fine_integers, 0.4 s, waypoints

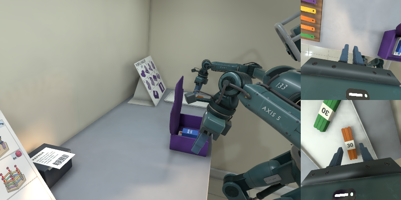R 469 -520 55, 19 -6 -98, -29 -96 0, 50. L 378 381 162, 32 0 -95, 0 -100 0, 15. Base. Camera 359 895 480, 29 -89 -35, -94 -33 5
46930,-52001,5465,30620,-4521,3040,5040,37760,38137,16176,30985,-45,5152,1521,0,0,0

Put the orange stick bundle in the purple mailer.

47738,-52315,2263,30648,-4386,3076,5040,37745,38142,16155,30986,-42,5148,1521,0,24,1
